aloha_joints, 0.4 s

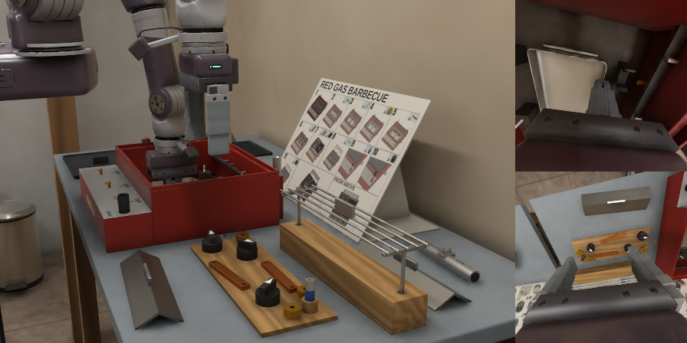R joints 60 15 38 96 0 30 -60, 239 -500 256, 0 0 -100, 0 100 0, 94. L joints -57 63 27 77 3 14 145, 272 -146 34, -1 0 -100, -100 0 1, 2. Torso joints 853. Base. Camera -18 -1304 439, 37 89 -27, 92 -39 -2
[-0.999, 1.097, 0.472, 1.342, 0.049, 0.237, 2.526, 0.02, 1.048, 0.262, 0.670, 1.677, -0.002, 0.532, -1.046, 1.00, 0.853, 0.000, 0.000, 0.000]

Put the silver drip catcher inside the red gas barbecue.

[-0.994, 1.102, 0.470, 1.335, 0.079, 0.246, 2.491, 0.18, 1.049, 0.262, 0.670, 1.677, -0.002, 0.532, -1.047, 1.00, 0.852, 0.000, 0.000, 0.000]
